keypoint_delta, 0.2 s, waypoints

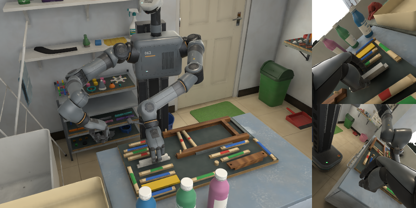R -275 764 962, -1 100 0, 93 1 36, 4, tips 17 37 124, 24 57 125, 6 57 125, -13 40 66. L -30 817 892, 1 100 0, -35 1 94, 22, tips 16 -27 124, 25 -66 125, 6 -66 125, -13 -40 66. Base. Camera 1748, -1 52 86, 100 2 0

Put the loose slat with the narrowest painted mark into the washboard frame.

R500500500504500502496500498t500500500i500500500m500500500r500500500 L499488501499500505502499496t500500500i500500500m500500500r500500500 B500500500
